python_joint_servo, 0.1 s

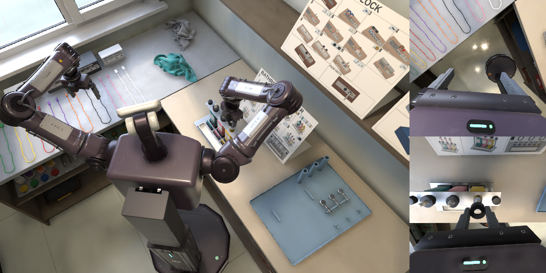R joints -48 142 37 116 -55 19 -156, 442 -216 991, 0 1 -100, -72 -70 0, 35. L joints -1 136 1 104 -75 44 111, 398 443 1180, 0 0 -100, 0 -100 0, 110. Torso joints 768. Base. Camera -359 -270 2190, 50 12 -86, 13 -99 -6
right.servo_j([-0.841, 2.477, 0.648, 2.018, -0.957, 0.327, -2.719])
right.gripper.move(0.035)
left.servo_j([-0.024, 2.366, 0.023, 1.819, -1.314, 0.762, 1.943])
left.gripper.move(0.110)
torso.move(0.768)
base.move(0.000, 0.000, 0.000)

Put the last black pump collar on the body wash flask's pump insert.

right.servo_j([-0.847, 2.479, 0.647, 2.017, -0.953, 0.322, -2.718])
right.gripper.move(0.025)
